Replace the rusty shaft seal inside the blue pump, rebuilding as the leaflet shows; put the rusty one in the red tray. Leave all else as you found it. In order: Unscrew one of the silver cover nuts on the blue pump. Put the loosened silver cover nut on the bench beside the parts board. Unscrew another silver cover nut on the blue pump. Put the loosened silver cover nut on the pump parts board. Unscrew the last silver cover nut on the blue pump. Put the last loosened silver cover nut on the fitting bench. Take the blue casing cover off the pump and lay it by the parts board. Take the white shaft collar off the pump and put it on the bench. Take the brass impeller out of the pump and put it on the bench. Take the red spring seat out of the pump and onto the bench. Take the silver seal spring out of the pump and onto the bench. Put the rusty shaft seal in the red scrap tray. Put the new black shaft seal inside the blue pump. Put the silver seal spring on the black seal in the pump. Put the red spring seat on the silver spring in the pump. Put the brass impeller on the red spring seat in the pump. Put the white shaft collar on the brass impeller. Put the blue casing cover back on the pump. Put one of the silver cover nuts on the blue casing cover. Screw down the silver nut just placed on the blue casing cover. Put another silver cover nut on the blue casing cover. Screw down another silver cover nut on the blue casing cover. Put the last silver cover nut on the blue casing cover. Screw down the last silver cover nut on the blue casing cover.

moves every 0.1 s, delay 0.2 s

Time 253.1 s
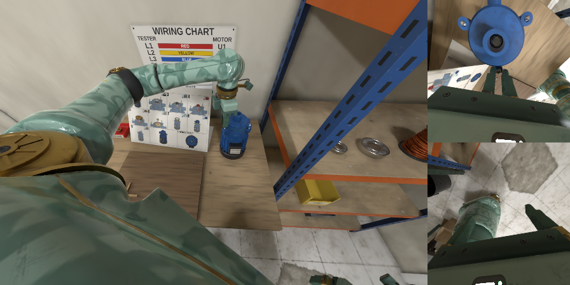C550 R587656227500600500572500431110e584598155 L513599354500600500542500409014e442549342 E536550

L500499499499471500486
L499499500499507500500
L499499500500541500500
L499499501500557500500e500515498
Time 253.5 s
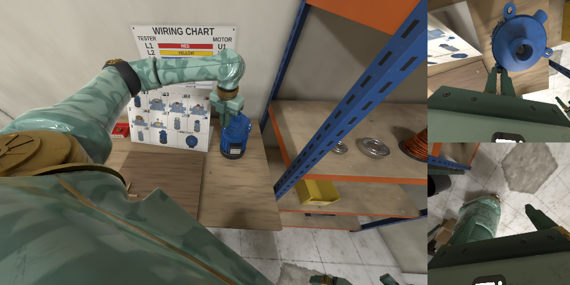C550 R587656227500600500572500431110e584598155 L513599354500600500579500438009e442547343 E536550

L499499501500558500500
L500499501500547499500
L500499500500529499515
L500499499500493500505
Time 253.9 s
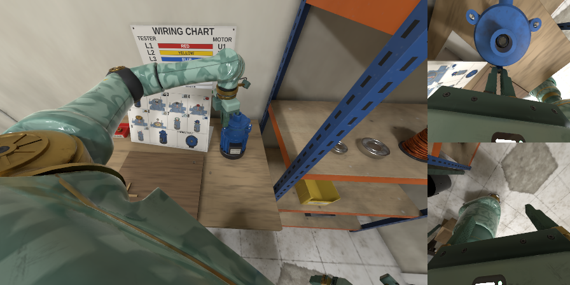C550 R587656227500600500572500431110e584598155 L513599354500600500518500402009e442552342 E536550

L501500498500459501500
L501500498500443500500
L501500498500442500500
L500499498500453500500
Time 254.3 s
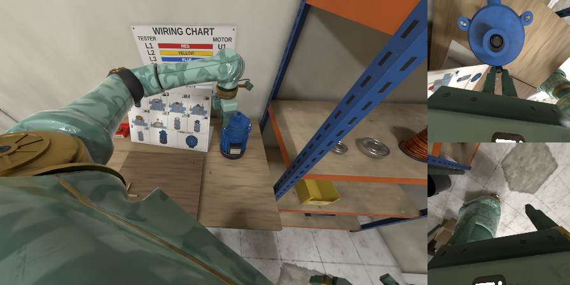C550 R587656227500600500572500431110e584598155 L513599354500600500551500414014e442550343 E536550

L500499499500471500486
L499499500500507500500
L499499500500541500500
L499499501500557500500
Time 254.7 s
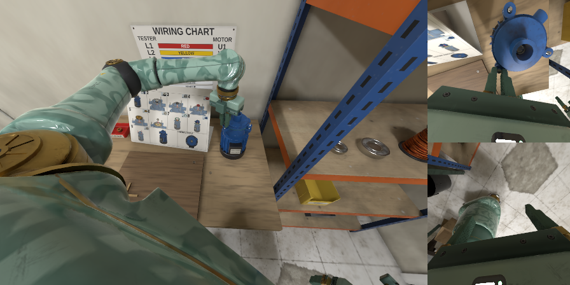C550 R588656227500600500572500431110e585598155 L513599354500600500579500438009e442547343 E536550

L500499501500558499500e501515498
L500499501500548499500
L500499500500529500514
L501499499500493500505
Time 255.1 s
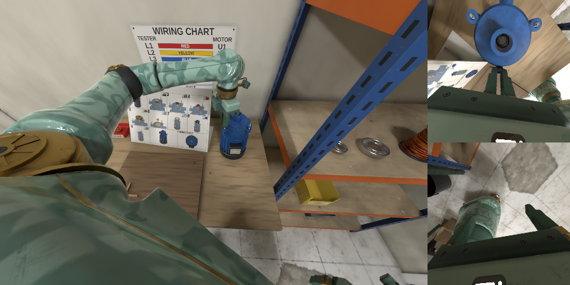C550 R588656227500600500572500431110e585598155 L513599354500600500519500402009e442552342 E536550

L501500498500459500500
L500500498500443500500
L500499498500442500500
L501499499500453500500
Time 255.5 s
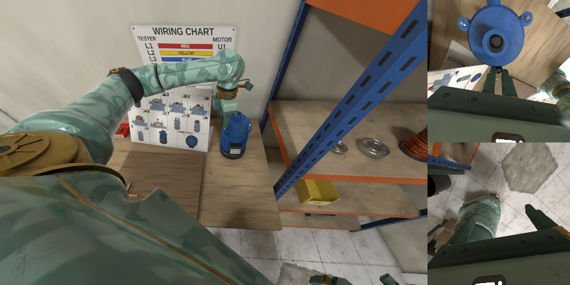C550 R587656227500600500572500431110e584598155 L513599354500600500551500414014e442549342 E536550

L501499499500471500486
L500500500500507500500
L499500500499541500500
L499500501499557500500e500515498
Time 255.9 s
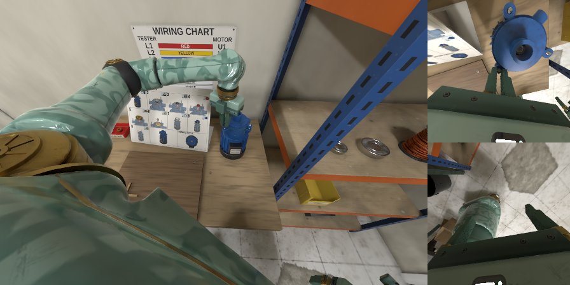C550 R588656227500600500572500431110e585598155 L513599354500600500579500439009e442547343 E536550

L499500501500559499500
L500500501500548499500
L500500500500530500515
L500500499500493500505
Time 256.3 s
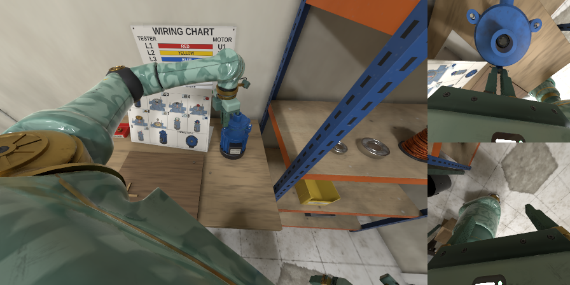C550 R588656227500600500572500431110e585598155 L513599354500600500512500401009e442552342 E536550

L500500498500459500500
L500499498500443500500
L501499498500442500500
L501499499500453500500
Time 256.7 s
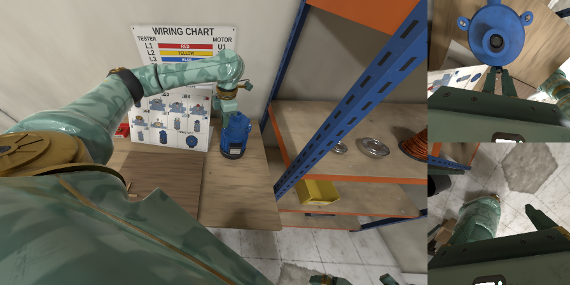C550 R588656227500600500572500431110e584598155 L513599354500600500551500414014e442550342 E536550

L501499499500471500486
L499499500500508500500
L499499500500541500500
L499499501500557500500e502513499
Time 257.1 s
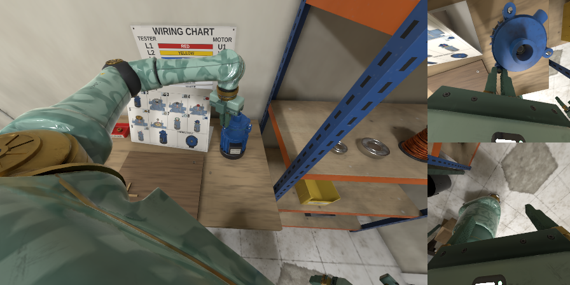C550 R588656227500600500572500431110e584598155 L513599354500600500583500444009e442547343 E536550

L499499501499558500500
L500499501499547500500
L500499501500533499500
L500499500501518499500
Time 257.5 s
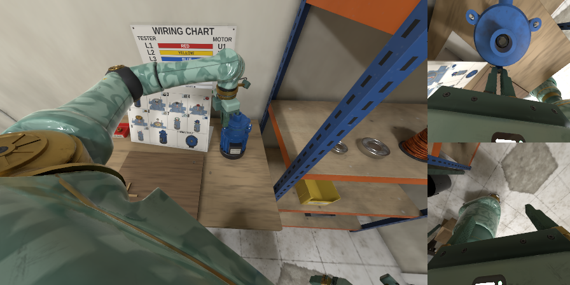C550 R587655227500600500572500431110e584597155 L513599354500600500519500402009e442552342 E536550

hold
hold
L500499499500475500514
L501499498500450500505
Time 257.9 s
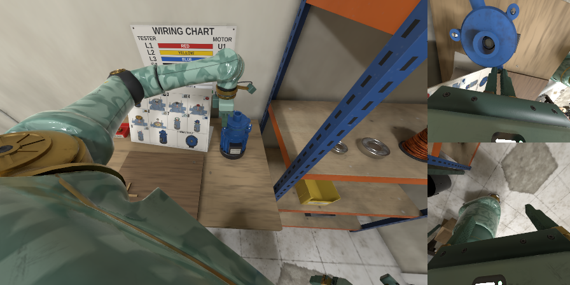C550 R587655227500600500572500431110e584598155 L513599355500600500496500400009e442553342 E536550

L501499498500441500500
L501500498499443500500e500492501
L500500499499454500500
L500500499500471500486
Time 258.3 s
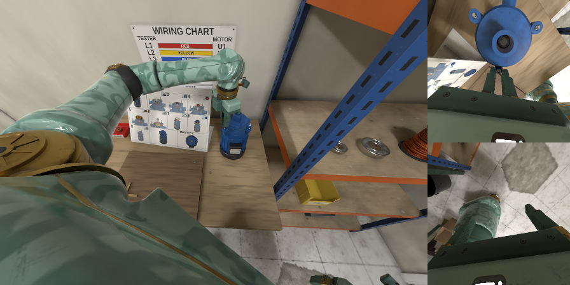C550 R587655227500600500572500431110e584598155 L513599354500600500568500427014e442548343 E536550

L499499500500507500500
L499499500500541500500
L499499501500557500500
L499499501500558500500
